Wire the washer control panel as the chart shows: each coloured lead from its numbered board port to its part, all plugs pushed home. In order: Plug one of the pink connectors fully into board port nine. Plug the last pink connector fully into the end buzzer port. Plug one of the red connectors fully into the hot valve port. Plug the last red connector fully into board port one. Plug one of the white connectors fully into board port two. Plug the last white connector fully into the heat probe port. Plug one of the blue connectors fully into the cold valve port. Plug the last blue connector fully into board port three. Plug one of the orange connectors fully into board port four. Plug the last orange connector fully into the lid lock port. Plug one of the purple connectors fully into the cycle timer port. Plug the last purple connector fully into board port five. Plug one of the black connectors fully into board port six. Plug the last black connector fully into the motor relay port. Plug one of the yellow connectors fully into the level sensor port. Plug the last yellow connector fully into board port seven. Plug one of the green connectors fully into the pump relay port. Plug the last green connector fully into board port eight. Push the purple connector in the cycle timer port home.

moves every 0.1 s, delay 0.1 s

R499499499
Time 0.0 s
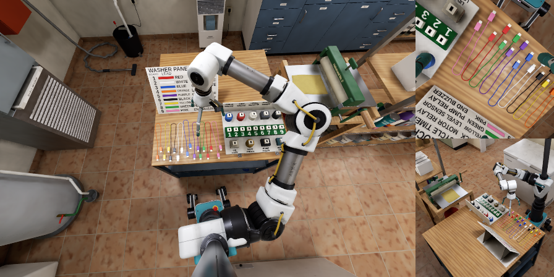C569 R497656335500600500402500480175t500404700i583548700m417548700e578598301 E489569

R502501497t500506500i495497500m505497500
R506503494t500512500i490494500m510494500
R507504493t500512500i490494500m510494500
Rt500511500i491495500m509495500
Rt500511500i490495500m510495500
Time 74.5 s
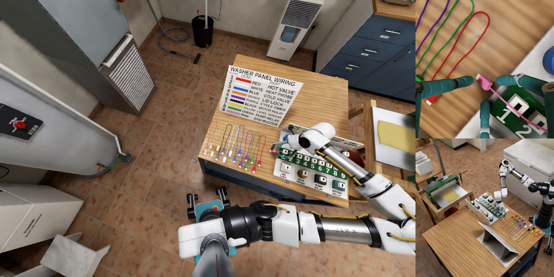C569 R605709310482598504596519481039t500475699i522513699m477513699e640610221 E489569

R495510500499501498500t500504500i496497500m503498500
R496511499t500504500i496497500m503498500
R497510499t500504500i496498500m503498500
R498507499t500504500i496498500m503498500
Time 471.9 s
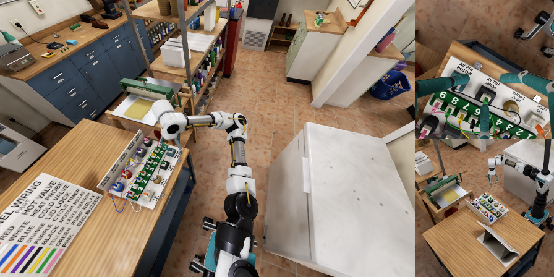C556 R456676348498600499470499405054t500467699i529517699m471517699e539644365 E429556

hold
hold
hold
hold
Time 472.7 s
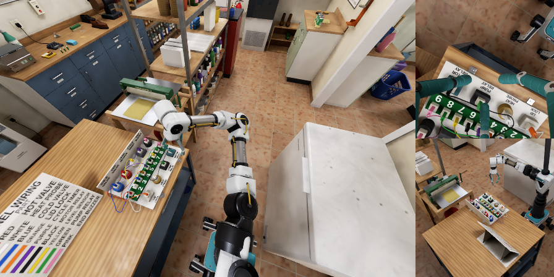C556 R458674345499600498470498405044t500472699i525514699m475514699e540643365 E429556

R423509520t500504499i494497499m505497499
R418510521t500501500i499499500m501500500e434490492
R417510522t500502499i497498499m503498499e433491488
R416510523t500508498i490494497m510494497e431491483
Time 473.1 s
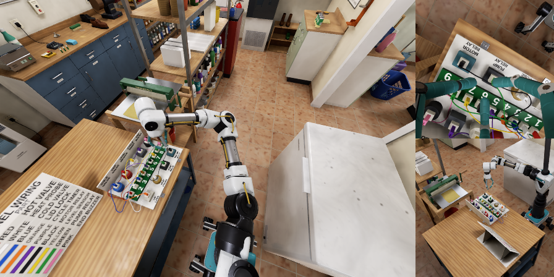C556 R435677351500600497470498405029t500479699i518510699m482511699e522639363 E429556

R416510523t500501500i499499500m501499500
R415510523t500505499i494496498m506497498
R417512522t500496502i506503502m495503502
R422516521
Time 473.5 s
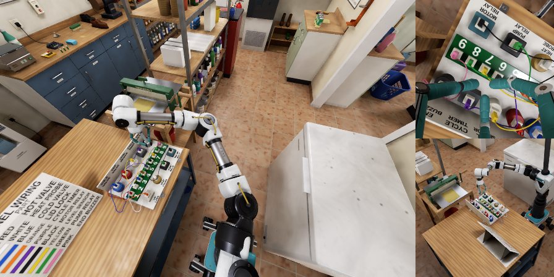C556 R408681359500600497470497405016t500485698i512507697m488507697e499636357 E429556

R439526516e438505463
R459535511m498501501e460512475
R479539506t500499500e482517490
R492536503e494518499
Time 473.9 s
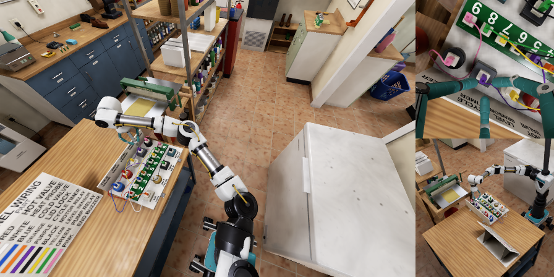C556 R390689364500600498470498405026t500481700i517510699m483510699e479636345 E429556

R498524500
hold
R501503498
hold
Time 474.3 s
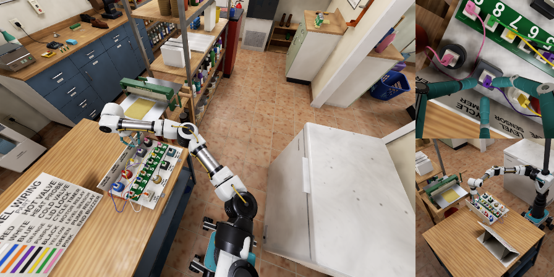C556 R388697365500600498470498405027t500480700i517510699m483510700e478641346 E429556

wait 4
R501498498
hold
hold
Ri496498501m504498501
R501498498
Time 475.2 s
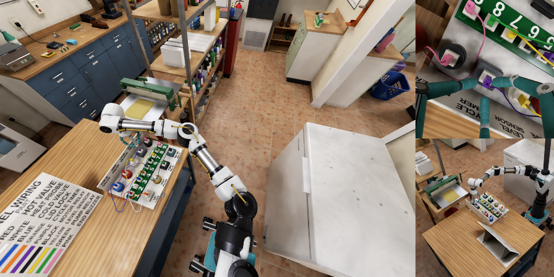C556 R388698365499600498470498405027t500480700i517510699m483510700e478641346 E429556

Ri496498501m505497501
Ri494497500m506496500
Ri494497499m506496499
hold
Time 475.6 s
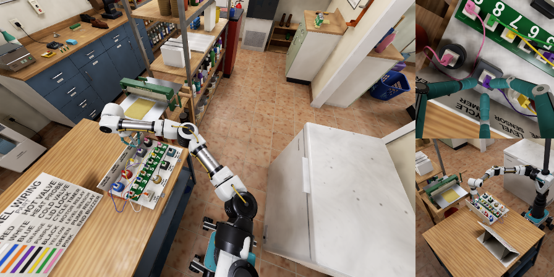C556 R388697365499600498470498405019t500480700i512507700m488507701e478641346 E429556

Rm502499499
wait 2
R503502498
R504506498
R504508499
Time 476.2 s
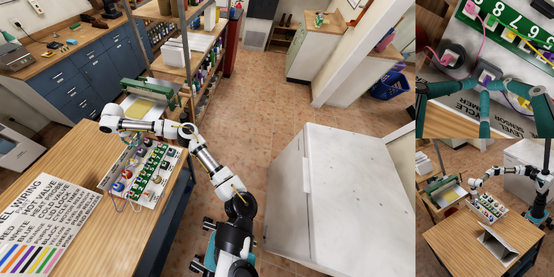C556 R388698365499600498470498405012t500480700i508505699m493504699e478641346 E429556

R503507499
R502507499
R502509499
R502511499
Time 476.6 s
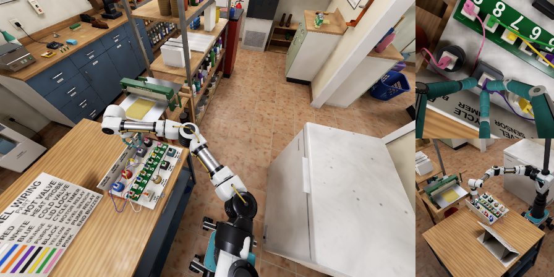C556 R389700365499600498470498405012t500480700i508505699m493504699e479642347 E429556

R501511500
R501511500i500500501
Ri499500502m500501502
R501506500i498499501m501501502
